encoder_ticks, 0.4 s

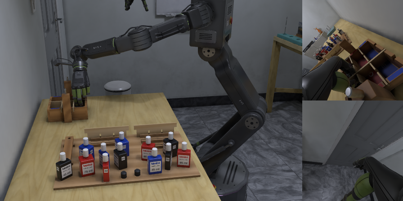R joints 116 10 -80 100 -99 100 -92, 424 52 386, 0 0 -100, 100 0 0, 96, tips 15 -12 123, 21 106 124, 4 106 125, -13 107 122, -28 104 102. L joints 69 55 -83 51 51 -94 116, 455 621 47, -8 4 -100, 46 -88 -7, 0, tips 16 -38 124, 24 -54 125, 6 -53 125, -10 -43 56, -22 -42 51. Torso joints 427. Base. Camera -342 1798 611, 34 -86 -37, -93 -36 0
3369,2160,1139,3186,917,3184,1005,96,15,-12,123,21,106,124,4,106,125,-13,107,122,-28,104,102,2828,2678,1108,2630,2623,973,3366,0,16,-38,124,24,-54,125,6,-53,125,-10,-43,56,-22,-42,51,427,0,0,2048

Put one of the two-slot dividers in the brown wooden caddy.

3369,2160,1139,3185,917,3184,1005,96,15,-12,123,21,106,124,4,106,125,-13,107,122,-28,104,102,2827,2676,1108,2626,2622,976,3365,4,15,-35,124,24,-57,125,6,-56,125,-10,-43,56,-21,-41,52,427,0,0,2048
